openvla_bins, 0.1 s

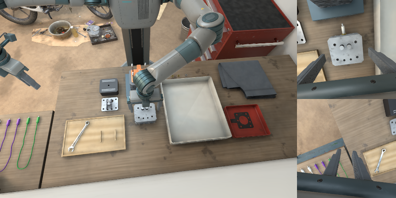R -526 -66 673, -2 44 90, 91 38 -16, 33. L -17 50 773, -2 44 90, 99 -9 6, 128. Base. Camera 813, 2 -44 -90

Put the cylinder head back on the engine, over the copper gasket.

128 128 128 128 128 128 66 128 130 133 128 128 128 255 128 128 128
